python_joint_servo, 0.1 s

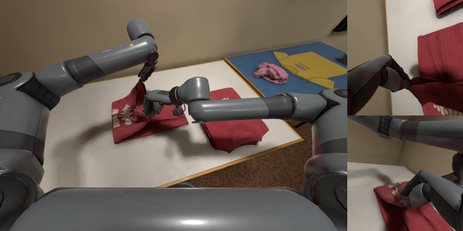R joints 63 59 -74 136 49 -31 54, 402 100 149, -13 42 -90, 54 79 29, 0, tips 15 37 124, 24 52 125, 6 51 126, -13 47 121. L joints 72 50 -62 99 63 -92 19, 616 154 156, -16 52 -84, -79 45 42, 0, tips 15 -40 124, 23 -46 124, 6 -53 125, -13 -48 121. Torso joints 609. Base. Head 0 55. Camera 122 0 533, 57 0 -82, 0 -100 0
right.servo_j([1.105, 1.030, -1.295, 2.380, 0.861, -0.549, 0.934])
right.gripper.move(0.000)
right.move_thumb(0.015, 0.037, 0.124)
right.move_index(0.024, 0.052, 0.125)
right.move_middle(0.006, 0.051, 0.126)
right.move_ring(-0.013, 0.047, 0.121)
left.servo_j([1.251, 0.881, -1.080, 1.731, 1.105, -1.604, 0.339])
left.gripper.move(0.000)
left.move_thumb(0.015, -0.040, 0.124)
left.move_index(0.023, -0.046, 0.124)
left.move_middle(0.006, -0.053, 0.125)
left.move_ring(-0.013, -0.048, 0.121)
torso.move(0.609)
base.move(0.000, 0.000, 0.000)
head.move(-0.001, 0.960)

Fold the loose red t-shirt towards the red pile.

right.servo_j([1.054, 1.140, -1.304, 2.396, 0.901, -0.458, 0.869])
right.move_thumb(0.021, 0.072, 0.107)
right.move_index(0.022, 0.033, 0.116)
right.move_middle(0.006, 0.038, 0.119)
left.servo_j([1.292, 0.751, -1.140, 1.625, 1.056, -1.622, 0.371])
left.move_thumb(0.022, -0.076, 0.106)
left.move_index(0.022, -0.029, 0.115)
left.move_middle(0.006, -0.040, 0.119)
